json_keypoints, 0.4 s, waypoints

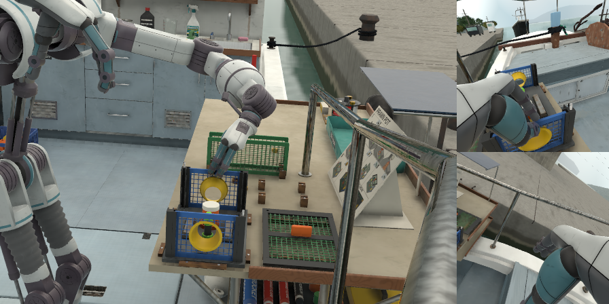R 502 -690 1416, 0 0 -100, 100 0 0, 119, tips 21 -14 152, 30 130 154, 6 130 155. L 604 -32 1020, -40 -18 -90, -19 98 -11, 0, tips 21 -48 152, 29 -69 154, 6 -68 154. Base. Camera 1020 -1632 1659, -22 92 -33, 97 25 6
{"right": {"points": [501.4, -689.1, 1536.5, 432.0, -689.6, 1416.4, 571.0, -689.6, 1416.5], "thumb": [21.3, -13.6, 151.9], "index": [30.0, 129.6, 153.6], "middle": [5.7, 130.3, 154.5]}, "left": {"points": [651.5, -10.8, 1127.8, 601.6, -22.0, 1018.7, 605.5, -41.9, 1020.9], "thumb": [21.3, -48.0, 151.9], "index": [29.2, -69.2, 154.1], "middle": [5.5, -68.3, 153.9]}, "base": [0.0, 0.0, 0.000]}

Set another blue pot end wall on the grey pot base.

{"right": {"points": [501.2, -689.1, 1536.8, 431.8, -689.6, 1416.8, 570.8, -689.6, 1416.9]}, "left": {"points": [651.4, -10.8, 1127.7, 600.8, -17.7, 1018.1, 606.2, -45.9, 1021.2], "thumb": [21.4, -43.8, 152.3], "index": [29.2, -73.8, 154.2], "middle": [5.3, -72.8, 154.0]}, "base": [-0.1, -0.1, 0.000]}
